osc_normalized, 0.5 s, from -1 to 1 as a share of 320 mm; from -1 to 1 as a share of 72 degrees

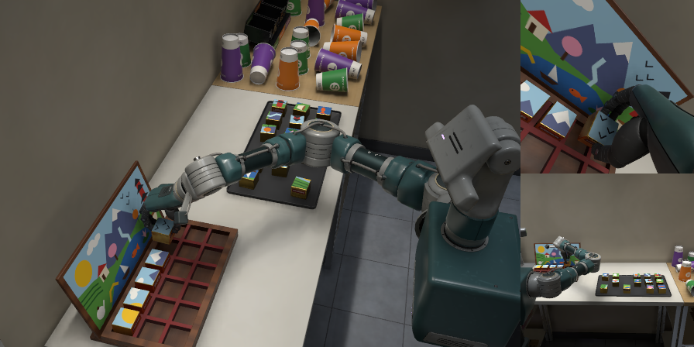R 690 -92 98, 8 -9 -99, 100 1 8, 41, tips 15 18 124, 24 74 126, 6 74 125, -10 43 56, -22 42 51. Base. Camera 248 700 1032, 19 -73 -66, -97 -25 0

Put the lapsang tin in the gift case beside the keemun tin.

[-0.003, 0.004, -0.098, 0.013, 0.011, 0.000, 0.44, 0.000, 0.000, 0.000, 0.000, 0.000, 0.000, 0.000, 0.000, 0.000, 0.000, 0.000, 0.000, 0.000, 0.000, 0.000, 0.000, 0.000, 0.000]
